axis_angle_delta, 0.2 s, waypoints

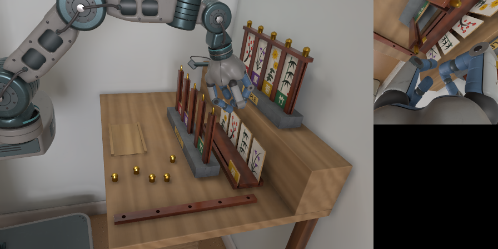R 666 -249 236, 35 -4 -93, 93 -10 36, 15, tips 0 -8 157, 21 0 125, 0 26 158, -21 0 125. Base. Camera 250 -878 595, 35 79 -50, 93 -36 9

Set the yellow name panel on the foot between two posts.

position: 1.3 -3.6 -3.5; rotation: 0.71 0.70 -0.07 0.4; gripper: 1.5; thumb: 0.0 0.0 0.0; index: 0.0 0.0 0.0; middle: 0.0 0.0 0.1; ring: 0.0 0.0 0.0
base: 0.0 0.0 0.0
